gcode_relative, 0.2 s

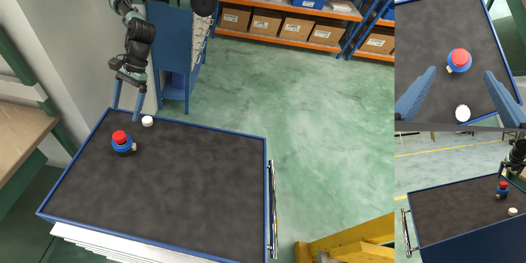R 480 -166 169, 47 -19 -86, -37 -93 0, 80. Camera 884 123 651, -62 -8 -78, -20 98 6

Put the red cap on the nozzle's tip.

M2
